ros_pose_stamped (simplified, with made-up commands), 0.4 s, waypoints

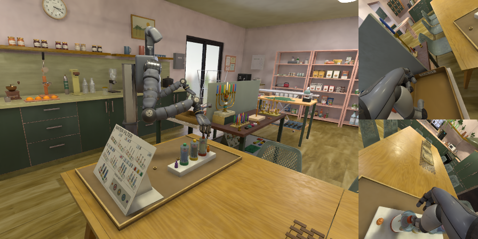R 393 -450 947, 1 0 -100, 33 -94 0, 13, tips 15 28 123, 15 69 125, 7 43 74, -10 41 66, -21 39 59. L 458 323 1018, 0 -1 -100, -86 51 0, 28, tips 16 -17 107, 16 -77 108, 6 -44 74, -10 -40 66, -21 -39 59. Base. Camera 55 -1550 1361, 14 95 -27, 99 -14 3
right_pose: {position: {x: 0.3925, y: -0.4497, z: 0.9475}, orientation: {x: 0.986, y: 0.168, z: 0.007, w: 0.001}}
right_gripper: {position: 0.0130}
right_thumb: {thumb_x: 0.0150, thumb_y: 0.0281, thumb_z: 0.1235}
right_index: {index_x: 0.0149, index_y: 0.0688, index_z: 0.1254}
right_middle: {middle_x: 0.0066, middle_y: 0.0433, middle_z: 0.0744}
right_ring: {ring_x: -0.0097, ring_y: 0.0406, ring_z: 0.0663}
right_little: {little_x: -0.0211, little_y: 0.0390, little_z: 0.0595}
left_pose: {position: {x: 0.4579, y: 0.3231, z: 1.0177}, orientation: {x: 0.495, y: -0.869, z: 0.003, w: 0.002}}
left_gripper: {position: 0.0283}
left_thumb: {thumb_x: 0.0164, thumb_y: -0.0171, thumb_z: 0.1065}
left_index: {index_x: 0.0161, index_y: -0.0772, index_z: 0.1077}
left_middle: {middle_x: 0.0062, middle_y: -0.0435, middle_z: 0.0741}
left_ring: {ring_x: -0.0098, ring_y: -0.0405, ring_z: 0.0661}
left_little: {little_x: -0.0210, little_y: -0.0393, little_z: 0.0594}
base: {forward: 0.0000, left: 0.0000, turn_left: 0.000}

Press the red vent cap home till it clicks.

right_pose: {position: {x: 0.3893, y: -0.4495, z: 0.9260}, orientation: {x: 0.986, y: 0.168, z: -0.001, w: 0.002}}
right_gripper: {position: 0.0176}
right_thumb: {thumb_x: 0.0148, thumb_y: 0.0227, thumb_z: 0.1250}
right_index: {index_x: 0.0141, index_y: 0.0690, index_z: 0.1252}
right_middle: {middle_x: 0.0065, middle_y: 0.0438, middle_z: 0.0741}
right_ring: {ring_x: -0.0097, ring_y: 0.0407, ring_z: 0.0663}
right_little: {little_x: -0.0207, little_y: 0.0387, little_z: 0.0597}
left_pose: {position: {x: 0.4600, y: 0.3203, z: 1.0177}, orientation: {x: 0.495, y: -0.869, z: 0.001, w: 0.002}}
left_gripper: {position: 0.0281}
left_thumb: {thumb_x: 0.0164, thumb_y: -0.0167, thumb_z: 0.1063}
left_index: {index_x: 0.0159, index_y: -0.0765, index_z: 0.1074}
left_middle: {middle_x: 0.0063, middle_y: -0.0435, middle_z: 0.0736}
left_ring: {ring_x: -0.0098, ring_y: -0.0406, ring_z: 0.0656}
left_little: {little_x: -0.0207, little_y: -0.0393, little_z: 0.0593}
